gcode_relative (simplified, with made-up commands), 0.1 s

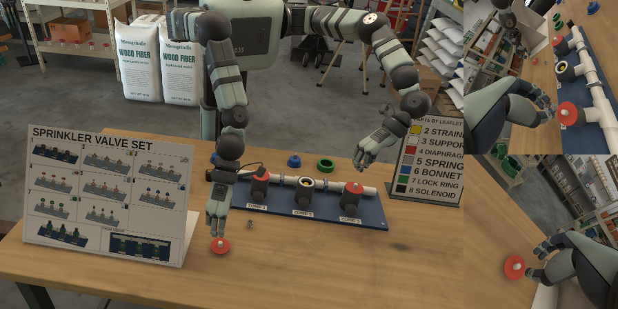R 640 -259 79, -1 -1 -100, 82 -57 0, 26, tips 12 20 104, 20 58 105, 5 59 105, -8 34 55. L 616 155 165, 0 0 -100, -6 100 0, 11, tips 12 -27 105, 20 -52 105, 5 -49 105, -9 -34 52. Base. Camera 1171 -449 707, -76 30 -58, 33 94 4

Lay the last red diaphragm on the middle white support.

T1 G91 G1 X0.2 Y0.0 Z-0.4 A0.0 B0.0 C0.0 S25.5
T2 G91 G1 X0.0 Y0.0 Z0.0 A0.0 B0.0 C0.0 S0.0
T2 M100 (middle) 0.0 1.0 -0.7
